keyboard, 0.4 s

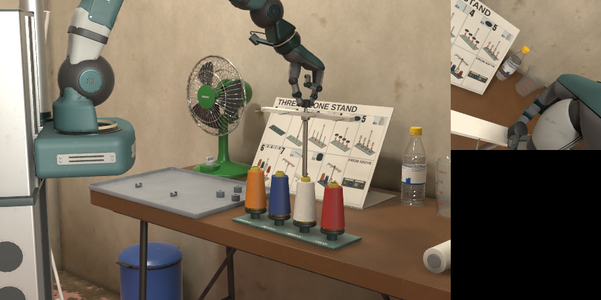R 193 177 1560, 0 100 0, 93 0 37, 7, tips 15 30 124, 17 61 126, 6 45 63. Base. Camera 1233, 0 19 98, 100 0 0

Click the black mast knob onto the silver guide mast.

> f9 x7 index 0 0 -1
